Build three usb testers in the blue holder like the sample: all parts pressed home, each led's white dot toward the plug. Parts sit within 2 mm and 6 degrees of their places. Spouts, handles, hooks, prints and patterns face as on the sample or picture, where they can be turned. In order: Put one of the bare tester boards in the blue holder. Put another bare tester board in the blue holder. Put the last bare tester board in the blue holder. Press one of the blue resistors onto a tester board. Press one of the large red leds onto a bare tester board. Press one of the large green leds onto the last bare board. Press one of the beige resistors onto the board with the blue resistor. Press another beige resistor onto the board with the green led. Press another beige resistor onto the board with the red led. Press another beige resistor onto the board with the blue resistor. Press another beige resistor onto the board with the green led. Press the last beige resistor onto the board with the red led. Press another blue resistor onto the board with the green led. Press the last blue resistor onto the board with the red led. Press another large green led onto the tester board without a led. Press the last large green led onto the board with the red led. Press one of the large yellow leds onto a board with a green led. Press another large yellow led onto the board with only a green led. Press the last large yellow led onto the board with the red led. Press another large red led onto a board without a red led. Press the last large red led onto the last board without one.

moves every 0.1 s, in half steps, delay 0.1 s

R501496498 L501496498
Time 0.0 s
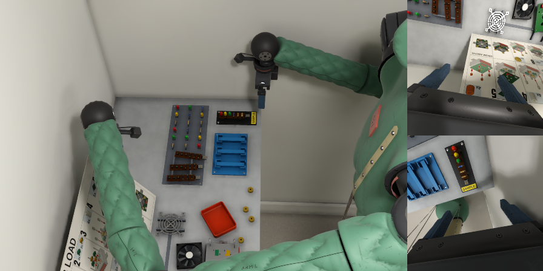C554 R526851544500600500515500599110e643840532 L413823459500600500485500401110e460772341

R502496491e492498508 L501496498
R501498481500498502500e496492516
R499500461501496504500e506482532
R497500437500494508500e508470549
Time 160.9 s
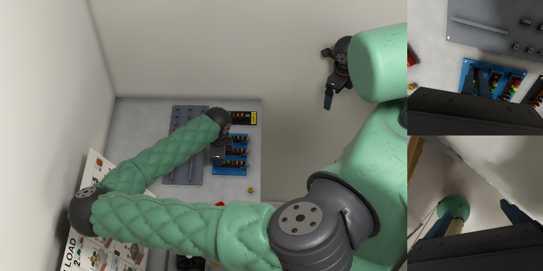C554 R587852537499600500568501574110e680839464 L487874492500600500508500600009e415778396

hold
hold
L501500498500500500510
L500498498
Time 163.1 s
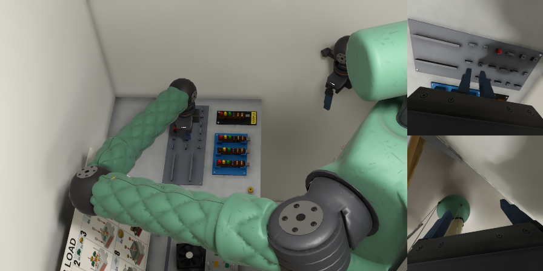C554 R587851537499600500568501574110e681839463 L458869520500600500508500600019e418771408

L447512550
L463512534
L476510520
L489504507
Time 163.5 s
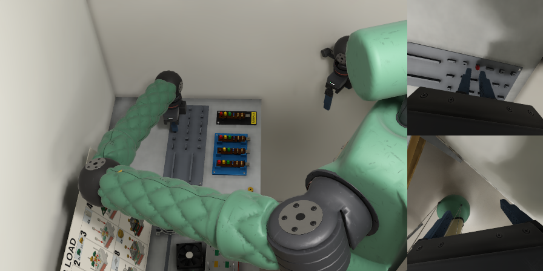C554 R587851537499600500568501574110e681839463 L450871529500600500508500600019e421773412

hold
L501496496500502500500
hold
hold
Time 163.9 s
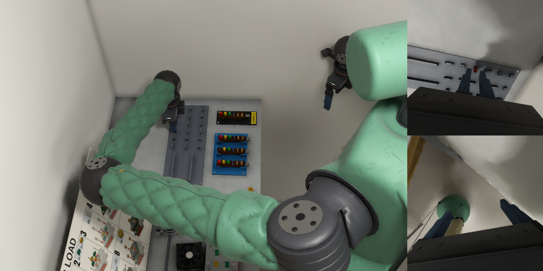C554 R587851537499600500568501574110e681839463 L449872529500600500509500600019e422773413

L500506498
L500514498
L500516498
L500514498
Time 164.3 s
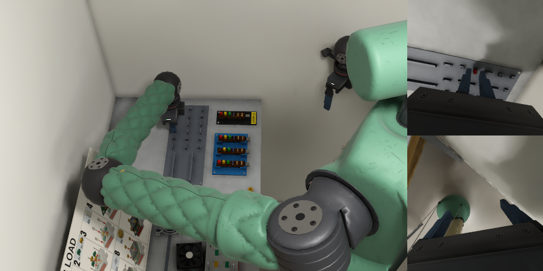C554 R587851537499600500568501574110e681839463 L449874529500600500509500600019e422774413

L501508498
L501504498
Le507500513
hold
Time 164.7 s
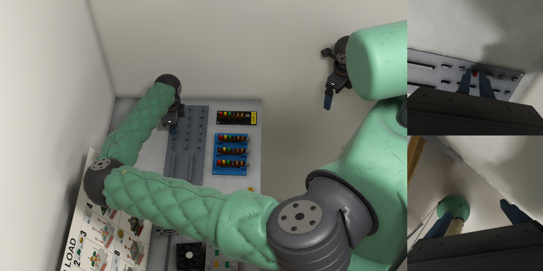C554 R587851537499600500568501574110e681839463 L448877529500600500509500600019e423776414

hold
L501496496500500500492
hold
L500496498500500500495
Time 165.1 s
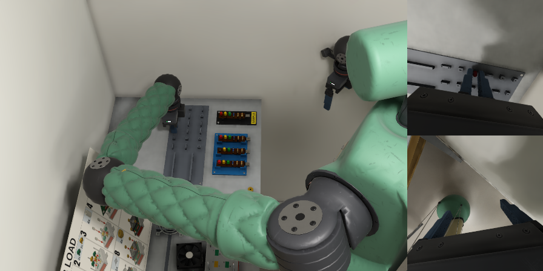C554 R587851537499600500568501574110e681839463 L448876529500600500509500600011e423775414

L500496498502500500496
hold
hold
L501496498500500500497
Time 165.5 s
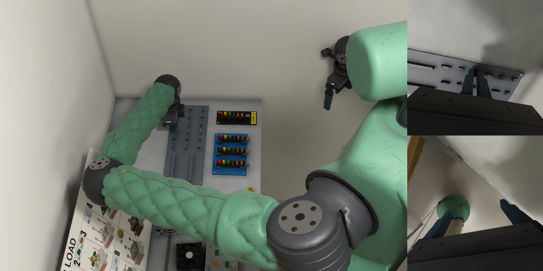C554 R587851537499600500568501574110e681839463 L448876529500600500509500600009e423775414

L501484498500500500497
L503470495500500500497
L508460492500500500497
L521464484500500500497
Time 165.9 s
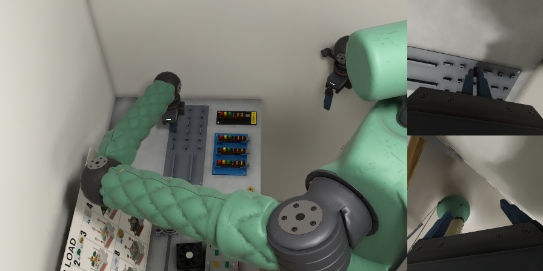C554 R587851537499600500568501574110e681839463 L449872529500600500509500600009e422773413

L540472471500500500497
L560482458500500500497e494496491
L578490448500498500497e496502491
L587494443500498500497e498508490
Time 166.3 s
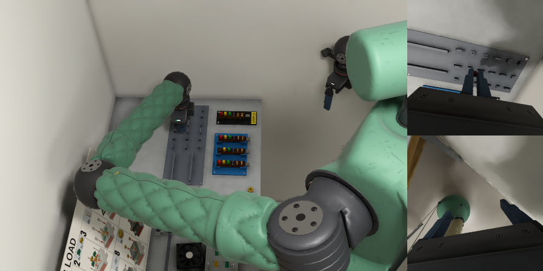C554 R587851537499600500568501574110e681839463 L459868523500600500509500600009e419771410

L592500440500500500497
L591500442500500500497
L581502447500500498497
L569506454500500498497
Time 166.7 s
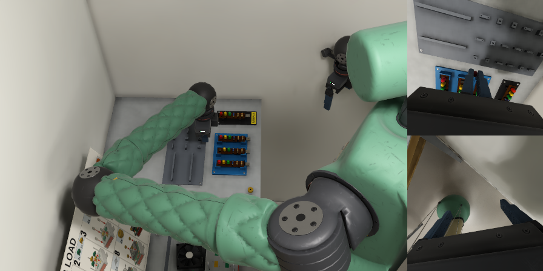C554 R587851537499600500568501574110e681839463 L478868510500600501508499600009e418773407

L548506467498500500497
L530504478498500500497
L516500488500500500497
L505500495500500500497
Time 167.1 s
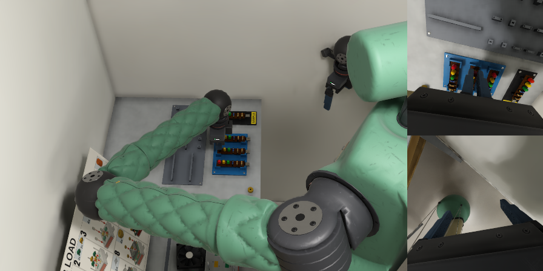C554 R587851537499600500568501574110e681839463 L487869504500600500508500600009e419776406

L500498498500500500497
L499496496500500500497
L499498496e501496506
L500506498
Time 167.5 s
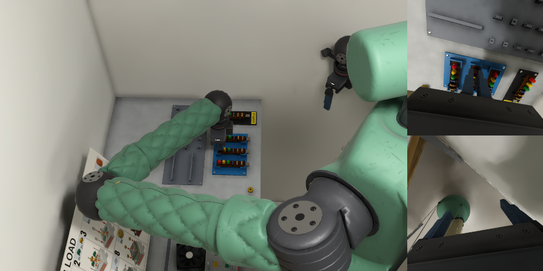C554 R587851537499600500568501574110e681839463 L488870504500600500508500600009e419777406

L500512498
L500512498
L500508498
L501506498
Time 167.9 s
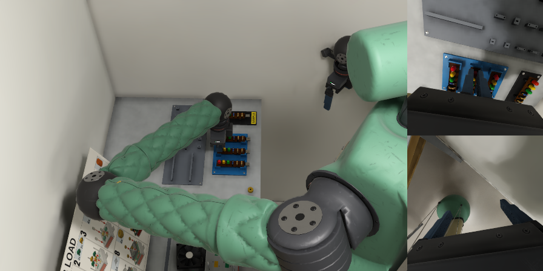C554 R587851537499600500568501574110e681839463 L487872504500600500508500600009e419777406

L501506498
hold
hold
hold
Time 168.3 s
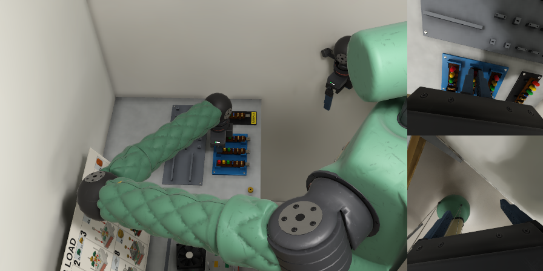C554 R587851537499600500568501574110e681839463 L487873504499600500508500600009e420778406

L501498498
L501494498
L501492498
hold
L501498496
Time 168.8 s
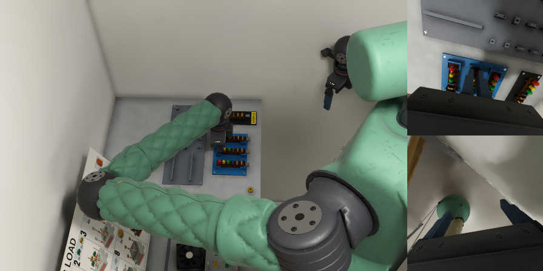C554 R587851537499600500568501574110e681839463 L488872505500600500508500600009e420777406

L501502496
L501506498
L500506498
hold
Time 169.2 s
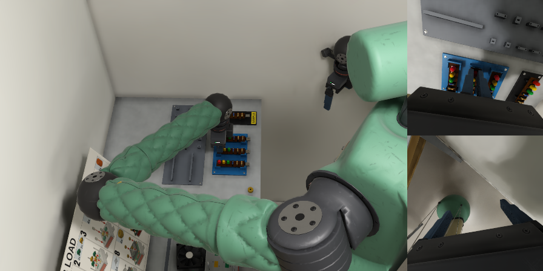C554 R587851537499600500568501574110e681839463 L488873504500600500508500600009e420778406

hold
hold
L501510498
L501518498
hold
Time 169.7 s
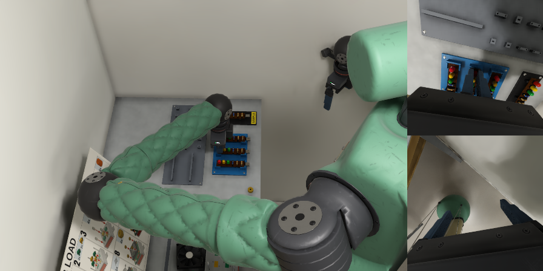C554 R587851537499600500568501574110e680839463 L488874505500600500508500600009e420778406

hold
L499508496
L499500496
hold
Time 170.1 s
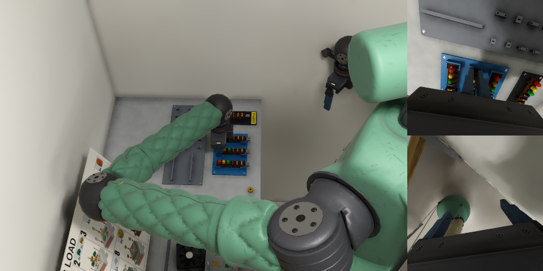C554 R587852537499600500568501574110e680839464 L488874505500600500508500600009e420779406

hold
hold
hold
L501498496500500500510
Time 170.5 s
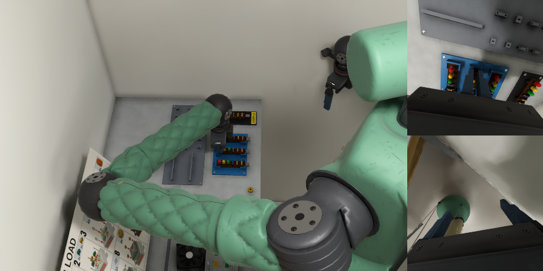C554 R587851537499600500568501574110e681839463 L488874505500600500508500600009e420778406

hold
hold
hold
hold
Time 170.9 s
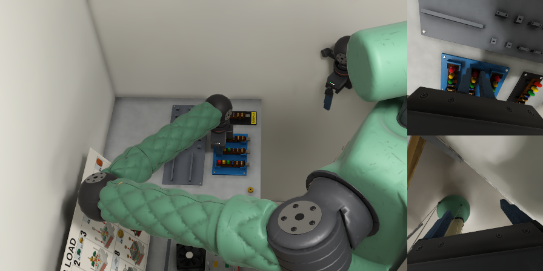C554 R587851537499600500568501574110e681839463 L488874504500600500508500600019e420779406

hold
L500496498
L500494498
L500490498
L501484496
L501478496
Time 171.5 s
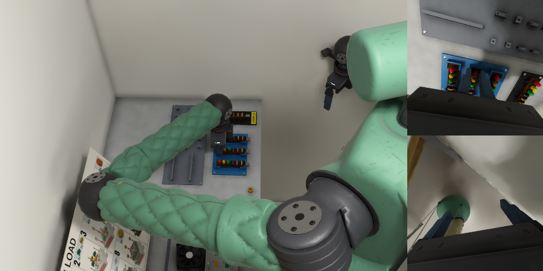C554 R587851537499600500568501574110e681839463 L488873504500600500508500600019e420778406

L500474494
L500472492500498500540
L501470487500490500540
L503470487500476500538e495494495
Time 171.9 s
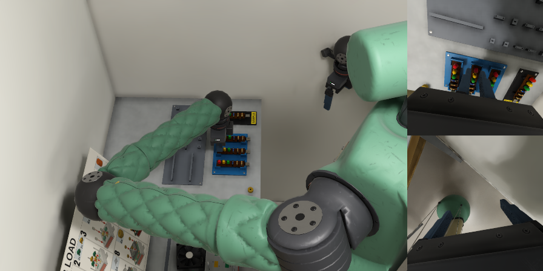C554 R587851537499600500568501574110e681839463 L488869504500600500507500600022e418776405

L502472485500452500500e495504489
L502474483500430500500e499518482
L503474481500414500500e502528475
L505472478502400500500e505536472
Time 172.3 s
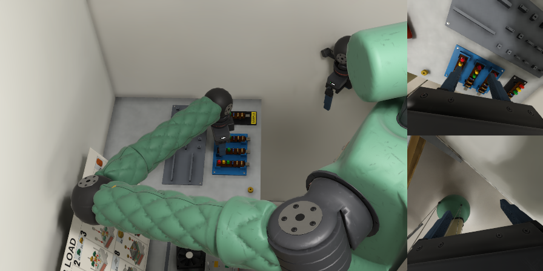C554 R587851537499600500568501574110e681839463 L488863501500600500474500597060e417777402

L506476476500396500500e505538470
L506476474500394500500e507540471
L506476474500396500500e509540469
L505478470500398500500e512544466
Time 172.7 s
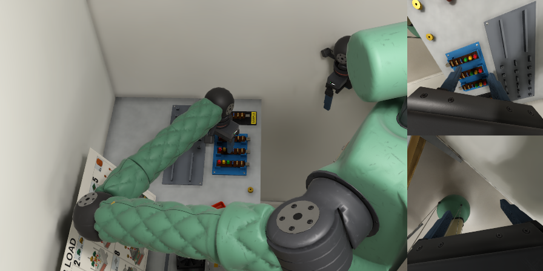C554 R587851537499600500568501574110e681839463 L489858497500600500414500552060e418784394

L506478467500398500500e514544466
L508478465500394500500e514546464
L507480463500394500500e517548463
L507480461500394500500e519550462
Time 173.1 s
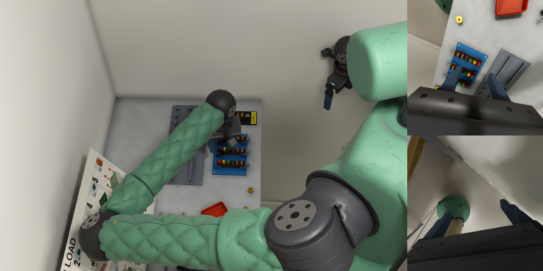C554 R587851537499600500568501574110e681839463 L491853490500600500403500477060e420794386

L508480459500394500500e523550459
L511482460500400500500e525550461
L509484461500406500500e526548463
L507486463500420500500e523542467
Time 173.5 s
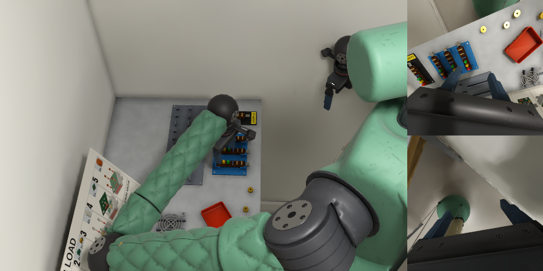C554 R587851537499600500568501574110e680839463 L492849482500600500447500415060e425805377

L503490472500442502500e519530477
L504492483500464500500e514518488
L502496491500482500500
hold
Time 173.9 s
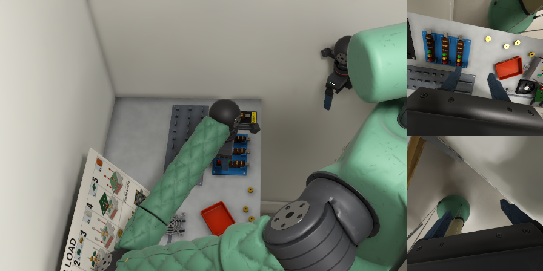C554 R587851537499600500568501574110e680839464 L493847477500600500490500401060e428811371

hold
hold
hold
hold
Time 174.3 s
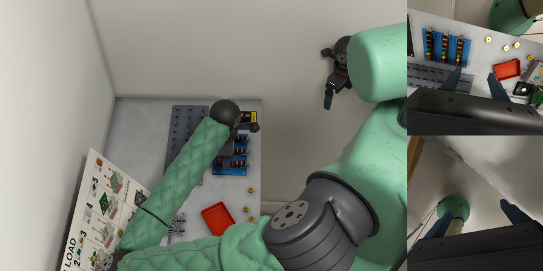C554 R587851537499600500568501574110e680839464 L493847476500600500492500400060e429812370

hold
hold
hold
hold
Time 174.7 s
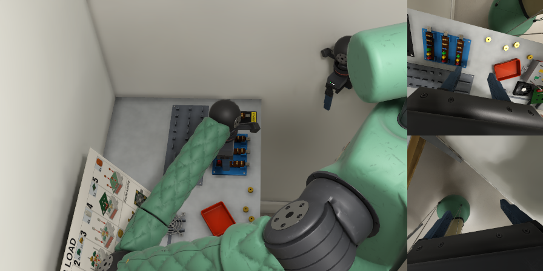C554 R587851537499600500568501574110e680839464 L493847476500600500492500400060e429812370

done
